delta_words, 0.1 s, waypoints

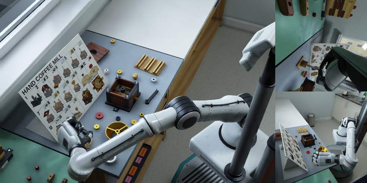R -235 1289 949, 37 43 82, -91 -1 42, 0, tips 24 53 155, 26 75 157, 9 62 105, -14 57 94, -31 55 85. Base. Camera 1389, 0 74 67, 100 1 0

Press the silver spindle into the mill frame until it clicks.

R up 1 near 1 tipaway 0 open 1t501506497i502492496m500500492r500500493l501502493 B500500500
